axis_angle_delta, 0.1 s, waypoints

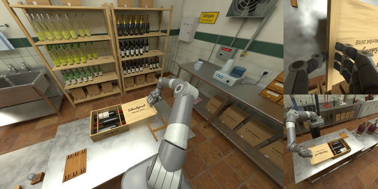R 645 -278 144, 2 36 -93, 6 93 36, 14, tips 0 -20 175, 30 17 178, 0 17 179, -30 17 178. Base. Camera 18 121 890, 70 -31 -64, -41 -91 0

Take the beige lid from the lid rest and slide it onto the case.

position: -0.1 0.4 -0.8; rotation: 0.98 0.04 0.22 2.3; gripper: 0.0; thumb: 0.0 2.4 -1.0; index: 0.0 -1.9 -0.9; middle: 0.0 -1.6 -0.6; ring: 0.0 -1.6 -0.6
base: 0.0 0.0 0.0
